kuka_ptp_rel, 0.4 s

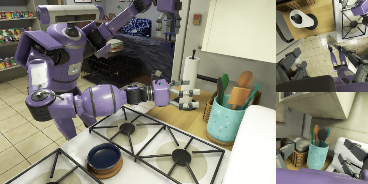R joints 91 52 -59 90 -30 -20 -76, 824 43 1135, 80 59 12, 59 -80 0, 128. L joints 161 72 -105 77 -57 107 -143, 584 220 1297, 0 0 -100, 0 -100 0, 128. Torso joints 407. Camera 1001 -586 1453, -52 71 -48, 80 59 1

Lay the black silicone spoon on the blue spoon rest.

R: PTP_REL {A1 0.26, A2 -0.77, A3 0.09, A4 -1.20, A5 -0.17, A6 0.50, A7 -0.03}
L: PTP_REL {A1 -0.05, A2 -0.01, A3 0.00, A4 -0.08, A5 -0.02, A6 0.00, A7 -0.08}
